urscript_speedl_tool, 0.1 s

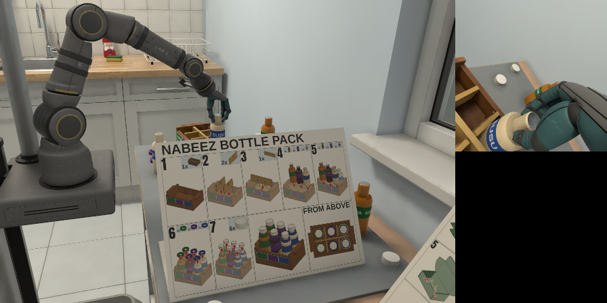R -24 386 1191, 1 100 1, 83 -1 56, 18, tips 14 22 104, 19 53 105, 4 53 105. Base. Camera 540, 1 39 92, 100 -2 0

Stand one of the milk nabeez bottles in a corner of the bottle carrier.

speedl(in_tool([0.000, 0.000, 0.000, 0.00, 0.00, 0.00]), a=5)
rq_move(244)
set_thumb([-0.005, -0.069, 0.025])
set_index([0.002, 0.048, 0.016])
set_middle([-0.003, 0.031, 0.013])
set_base([0.000, 0.000, 0.00])
